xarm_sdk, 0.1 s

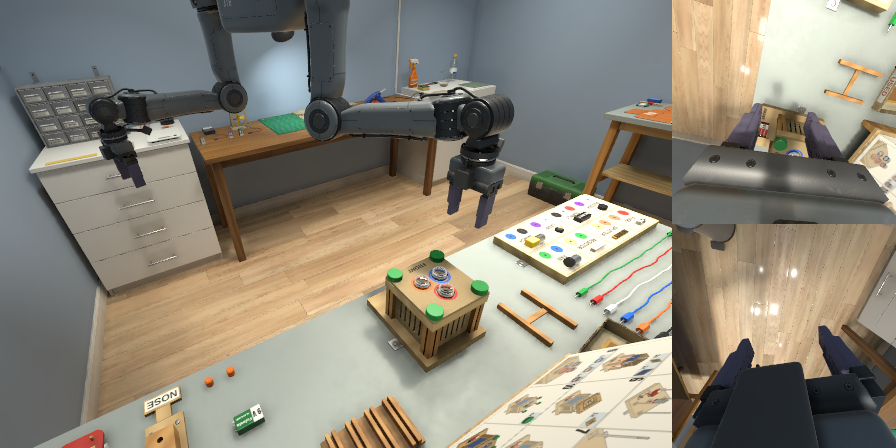R 392 -314 173, 0 0 -100, 0 -100 0, 94. L 41 591 190, 0 0 -100, 25 97 0, 60. Base. Camera 663 776 565, -62 -57 -54, -65 76 -5
right.set_servo_cartesian([392.5, -313.7, 173.3, 180.0, 0.0, 0.0])
right.set_gripper_position(850)
left.set_servo_cartesian([40.6, 591.3, 189.6, -179.9, 0.1, 165.3])
left.set_gripper_position(540)
base.move(0.0, 0.0, 0.0)

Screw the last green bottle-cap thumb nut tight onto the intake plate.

finish()
